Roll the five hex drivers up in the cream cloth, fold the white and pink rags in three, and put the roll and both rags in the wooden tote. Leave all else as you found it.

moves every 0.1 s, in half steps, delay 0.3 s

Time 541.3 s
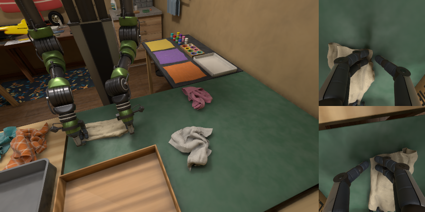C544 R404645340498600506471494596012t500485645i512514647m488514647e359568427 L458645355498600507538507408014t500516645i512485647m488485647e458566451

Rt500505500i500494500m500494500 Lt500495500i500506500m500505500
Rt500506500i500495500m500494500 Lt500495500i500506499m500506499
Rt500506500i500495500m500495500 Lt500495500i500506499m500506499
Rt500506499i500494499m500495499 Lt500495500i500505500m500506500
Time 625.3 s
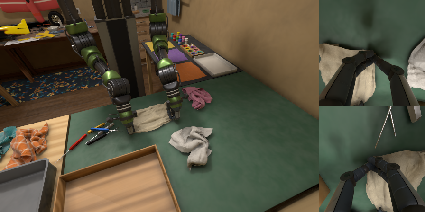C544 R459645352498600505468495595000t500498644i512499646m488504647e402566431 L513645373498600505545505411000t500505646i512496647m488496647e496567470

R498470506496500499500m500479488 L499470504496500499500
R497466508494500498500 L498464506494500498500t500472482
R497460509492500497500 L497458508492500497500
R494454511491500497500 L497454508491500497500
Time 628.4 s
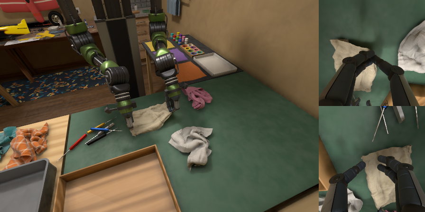C544 R461633353500600501468499595027t500477645i512522647m488520647e400567435 L512632374501600497545497411000t500505646i512498647m488496647e494568477

R512516491506500502500t500501500 L499512497502500501500
hold
Rt500501500i500499499
R499500502
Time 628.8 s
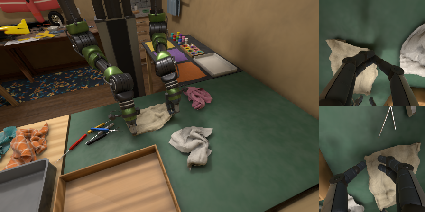C544 R464638350498600507468493594026t500477645i512521647m488521647e405565428 L512635373500600499545499411000t500505646i512498647m488496647e495568475

hold
hold
hold
hold
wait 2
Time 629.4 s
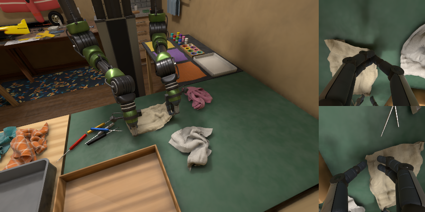C544 R465640349497600508468491594024t500479645i512520646m488520647e406564426 L512636373500600500545500411000t500505646i512498647m488496647e495568474

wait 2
R496506505502500501500
R494512511504500501500
R493518514506500502500
R492522516
R493520513504500501500
R497516508
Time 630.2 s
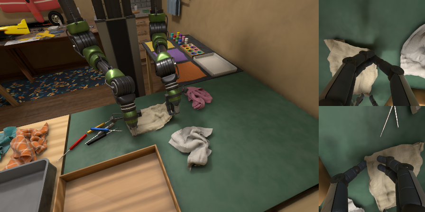C544 R464641350497599510468490594024t500479645i512520646m488520647e406564426 L512636373500600500545500411000t500505646i512498647m488496647e495568474

R499510504
R499508502
hold
hold
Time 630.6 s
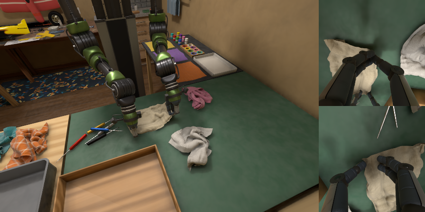C544 R463644352496599512468488594024t500479645i512520646m488520647e407564426 L512636373500600500545500411000t500505646i512498647m488496647e495568474

Rt500499501
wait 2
Rt500503501i500496501m500494500
hold
Rt500503500i500496500m500494499
Rt500505500i500494499m500494499
Ri500494500m500494500
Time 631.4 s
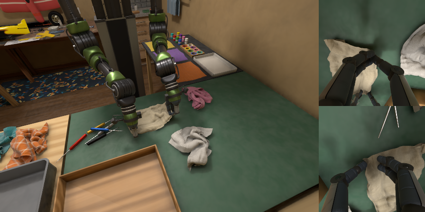C544 R464644351496599511468488594022t500480645i512520646m488519647e407564426 L512636373500600500545500411000t500505646i512498647m488496647e495568474

Rt500504500
Rt500504500i500495500m500495500
Rt500504501i500494500m500494500
Rt500504501i500494500m500494500
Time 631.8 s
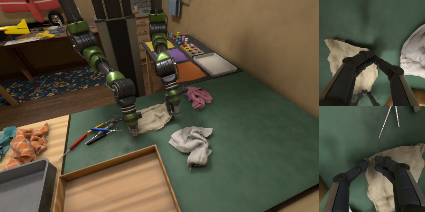C544 R464644351496599511468488594011t500484645i512513646m488512646e407564426 L512636373500600500545500411000t500505646i512498647m488496647e495568474

Rt500505500i500495500m500494500
Rt500506500i500494500m500494500
Rt500506500i500494500
Rt500506500
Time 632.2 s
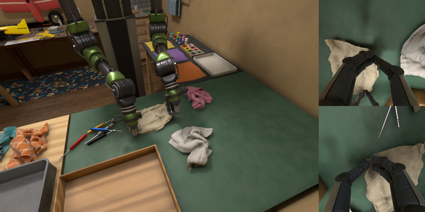C544 R464644351496599511468488594002t500488646i512507647m488506647e407564426 L512636373500600500545500411000t500505646i512498647m488496647e495568474

Rt500504499
Rt500506497i500494497m500494497
Rt500509496i500491496m500491496
Rt500511495m500491495
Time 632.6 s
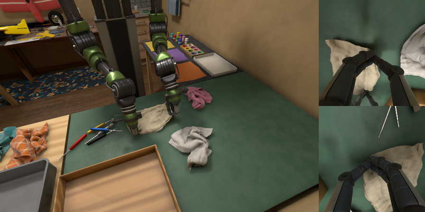C544 R464644351496599511468488594000t500491647i512504648m488504648e407564426 L512636373500600500545500411000t500505646i512498647m488496647e495568474

Ri500491496m500491496
hold
hold
Rt500510496
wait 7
Rt500516492i500486493m500486493
Rt500525486i500480489m500479489
Rt500528482i500477486m500476486
Rt500528483i500477486
Rt500525484
Rt500525485
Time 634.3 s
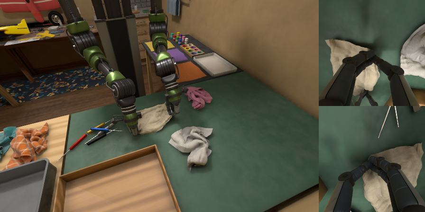C544 R464644352496599511468488594000t500493645i512502648m488502648e407564426 L512636373500600500545500411000t500505646i512498647m488496647e495568474

Ri500478487
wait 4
R497500503 L499496502
R496494505498500499500 L499492502
R496488505496500499500 L499488504498500499500
R494480506494500498500 L501484504
R494472506492500497500t500520487 L500482506496500499500
R493464508491500497500 L500480506496500499500
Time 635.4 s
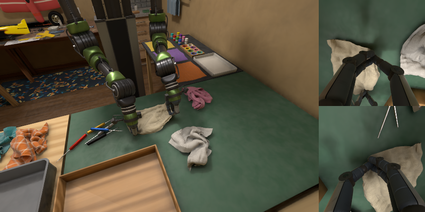C544 R464644352496599512468488594000t500496644i512500646m488502648e407564426 L512636373500600500545500411000t500505646i512498647m488496647e495568474

R492458510489500496500 L500482506496500499500
R492452512487500495500 L500482506496500499500
R491450514485500495500 L501482504496500499500
R491450514485500495500 L501482504496500499500
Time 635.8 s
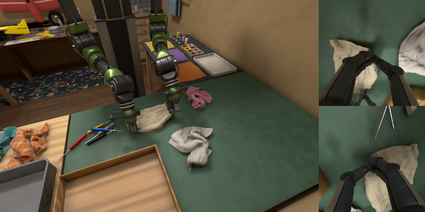C544 R463641352497600508468492594000t500499643i512498646m488499646e404566430 L512633374500600498545498411000t500505646i512498647m488496647e495568476

R490458511487500495500 L499482502
R492466510491500497500 L499486504
R495478507 L499492502498500499500
L499496502
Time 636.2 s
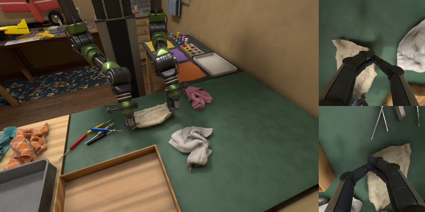C544 R461633354500600500468500595000t500499643i512498646m488499646e399567436 L512630374501600496545496411000t500505646i512498647m488496647e494568478

hold
hold
R497482503496500499500 L499482504496500499500
R496462505492500497500 L500462506492500497500
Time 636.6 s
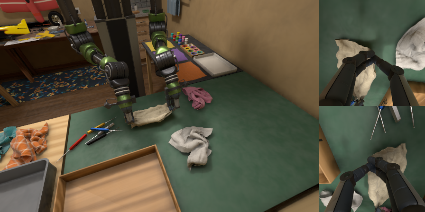C544 R461628355502600496468505595000t500499643i512498646m488499646e397568439 L512629374501600495545495411000t500505646i512498647m488496647e494568479

R495434509487500495500 L499434508489500496500
R494414511483500494500 L501414509485500495500
R495402509481500493500 L502402505481500493500
R495400502481500493500 L504400499481500493500
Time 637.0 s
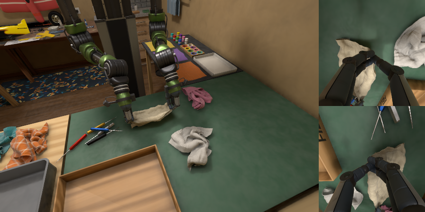C544 R460625355503600493468507594000t500499643i512498646m488499646e396568440 L512625375502600493545492411000t500505646i512498647m488496647e494568480

R498402493481500493500 L505402491481500493500
R501406485481500493500 L507406486481500493500
R502408482481500493500 L509408482481500493500
R502410482481500493500 L509408480481500493500
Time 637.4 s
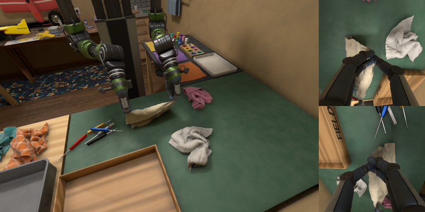C544 R460609356506598483468518593000t500499643i512498646m488499646e392568444 L513610375506598483545482412000t500505646i512498647m488496647e494568485

R503408480481500493500 L509408480481500493500
R504406478480500495500 L510406478481500493500
R505404474482500496500 L511406474483500494500
R508404471483500494500i500481489 L512404472483500494500
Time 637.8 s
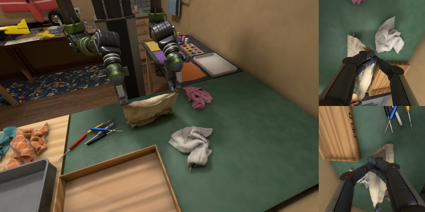C544 R460594353510596472469529591000t500499643i512498646m488498646e392568445 L515595371509596472544471415000t500505646i512498647m488496647e494568485

R509404469485500495500 L513404470483500494500
R507408468485500495500 L512406472485500495500
R505418474487500495500 L511418476487500495500
R503436480489500496500 L507436481491500497500
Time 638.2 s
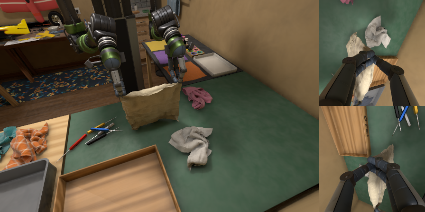C544 R461579348513592463470539587000t500499643i512498646m488498646e394568442 L517579367513592463542461418000t500505646i512498647m488496647e494568481

R501460490 L504460489492500497500
R501480496 L501480496
hold
hold
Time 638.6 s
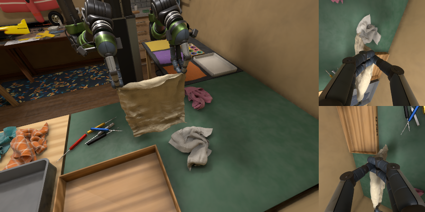C544 R463566343515589457471546584000t500499643i512498646m488498646e398567438 L518566362515589457541455421000t500505646i512498647m488496647e495568475

hold
hold
hold
hold
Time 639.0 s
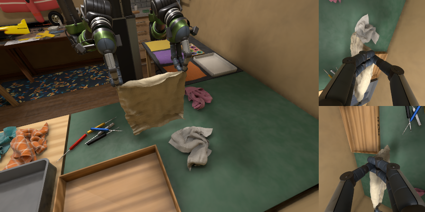C544 R463565343515588456472547584000t500499643i512498646m488498646e399567437 L519565362515588455541453422000t500505646i512498647m488496647e495568474

hold
hold
hold
hold
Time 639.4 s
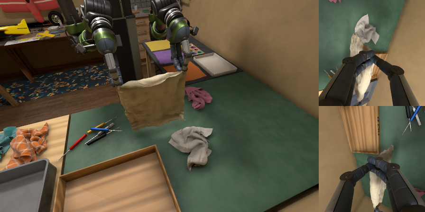C544 R463565343515588456472547584000t500499643i512498646m488498646e399567437 L519565362515588455541453422000t500505646i512498647m488496647e495568474

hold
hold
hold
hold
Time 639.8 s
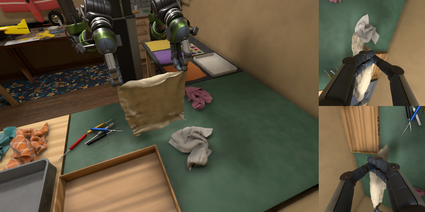C544 R463565343515588456472547584000t500499643i512498646m488498646e399567437 L519565362515588455541453422000t500505646i512498647m488496647e495568474

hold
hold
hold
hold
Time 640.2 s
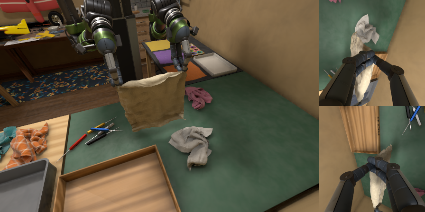C544 R463565343515588456472547584000t500499643i512498646m488498646e399567437 L519565362515588455541453422000t500505646i512498647m488496647e495568474

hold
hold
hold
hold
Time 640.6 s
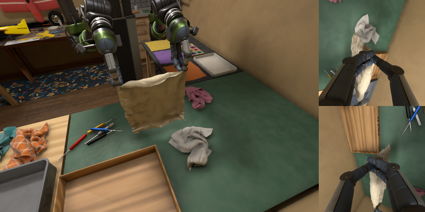C544 R463565343515588456472547584000t500499643i512498646m488498646e399567437 L519565362515588455541453422000t500505646i512498647m488496647e495568474

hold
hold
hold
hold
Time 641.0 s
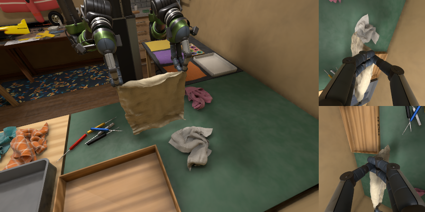C544 R463565343515588456472547584000t500499643i512498646m488498646e399567437 L519565362515588455541453422000t500505646i512498647m488496647e495568474

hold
R499504497 L501502498
R498508493 L502508494502498501500
R498516487502500501500 L504516489
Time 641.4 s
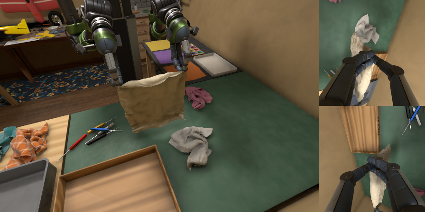C544 R463565343515588456472547584000t500499643i512498646m488498646e399567437 L519565362515588455541453422000t500505646i512498647m488496647e495568474

R500522483504500501500 L506524483503496503500
R501528479 L507528481
R501530479504500501500 L507530481503496503500
R500532483504500501500 L503530484503498503500
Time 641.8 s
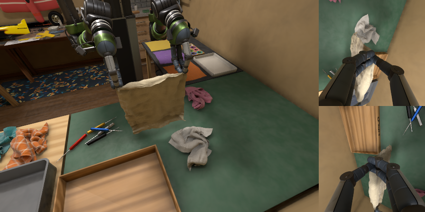C544 R463567341515589456471546584000t500499643i512498646m488498646e399567437 L519567360515589456542454422000t500505646i512498647m488496647e495568473

R498534489504500501500 L502532488503498503500
R498538495506500502500 L501536496504498501500
R497542501 L499540502506498502500
R494546511506500502500 L495548513506500502500
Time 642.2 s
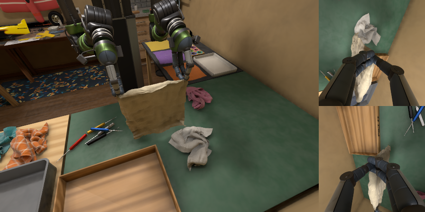C544 R463572338515590459471544585000t500499643i512498646m488498646e399567435 L520572357514590458544457421000t500505646i512498647m488496647e495568471

R490552522506500502500 L492552523506500502500
R487558536508500503500 L488560534506500502500
R484564545508500503500 L486564546508500503500
R482568551508500503500 L484568552508500503500
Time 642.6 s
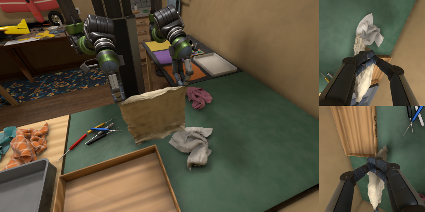C544 R463579338514591461471541586000t500499643i512498646m488498646e399567436 L520579357513591461545460421000t500505646i512498647m488496647e495568472

R481570555508500503500 L483568555508500503500
R479570558508500503500 L480572557508500503500
R478572562509500503500 L479572560509500503500
R476576568509500503500 L478576569511500504500
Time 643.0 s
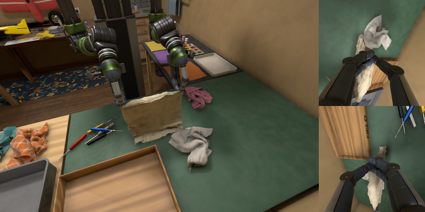C544 R460590345512593465470537588000t500499643i512498646m488498646e394568442 L518590364512593465546463419000t500505646i512498647m488496647e494568480

R475578572511500504500 L477578572511500504500
R473578575511500504500 L475580576511500504500
R475578578511500504500 L473578577511500504500
R473576577511500504500 L475576578511500504500
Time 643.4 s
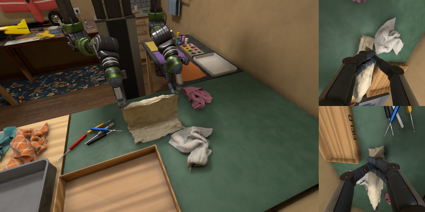C544 R457602355511595470469532590000t500499643i512498646m488498646e388568449 L514602374510595470546469417000t500505646i512498647m488496647e493568489

R473574577511500504500 L473574577509500503500
R473570577509500503500 L475570578509500503500
R473568577508500503500 L475568578508500503500
R473566577508500503500 L475566578508500503500
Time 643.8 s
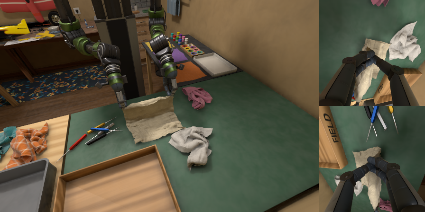C544 R453615368508597476469525592000t500499643i512498646m488498646e380567455 L510615387508597476547475415000t500505646i512498647m488496647e493567500

R475564578508500503500m500481489 L473564577508500503500
R473560575509500503500 L473560575509500503500
R474556574509500503500 L476556574509500503500
R476550568511500504500 L477550570511500504500
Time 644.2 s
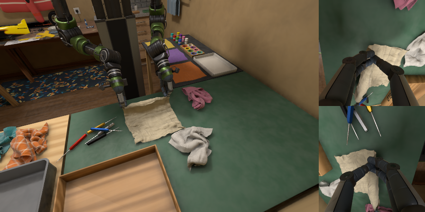C544 R448626380507598481469521593000t500499643i512498646m488498646e373566460 L506627400507598480547480414000t500505646i512498647m488497647e494564510

R477544566511500504500 L479544565511500504500
R479538558509500503500 L479538558509500503500
R482532551509500503500 L482532551508500503500
R486524540 L487526542506500502500
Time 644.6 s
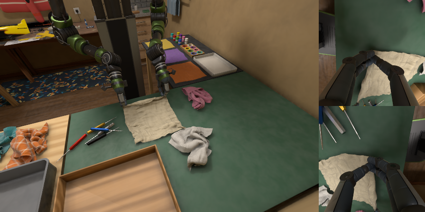C544 R444635392505599486468515594000t500499643i512498646m488498646e366564462 L502636412505599486548485413000t500505646i512498647m488497647e496562517

R489520532506500502500 L489520532506500502500
R491514525 L492514523
R494510517 L494510517
R496506511
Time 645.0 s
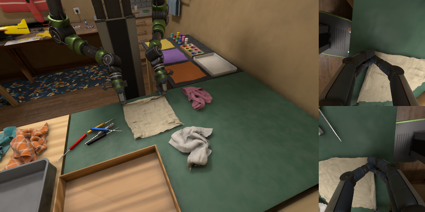C544 R442641400503599490468510594000t500499643i512498646m488498646e362563462 L499641420503599490548490413000t500505646i512498647m488497647e499560521

hold
hold
L499500502
hold
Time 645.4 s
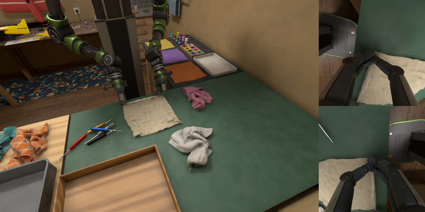C544 R441642403503600492468509594000t500499643i512498646m488498646e360562462 L498643422503600491548491413000t500505646i512498647m488497647e500559523

hold
hold
hold
R501500498 L500500500
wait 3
Ri500482489m500482489
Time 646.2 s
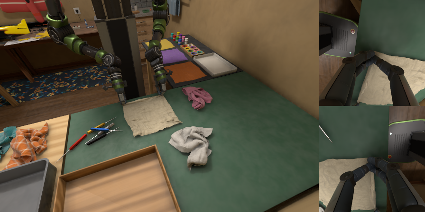C544 R441643403503600492468509594000t500499643i512498646m488498646e360562462 L498643423503600491548491413000t500505646i512498647m488497647e500559523

Rt500511493i500491494m500491494 L500500500
Rt500492500i500510499m500510499
Rt500481502i500524501m500519501
Rt500479503i500521501m500516500
Rt500483503i500517501m500518501
hold
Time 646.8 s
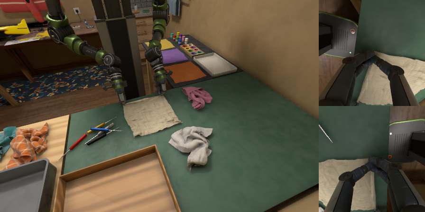C544 R441643403503600492468509594000t500497642i512502645m488502645e360562462 L498643422503600491548491413000t500505646i512498647m488497647e500559523

Rm500507501
hold
Rt500499500
hold
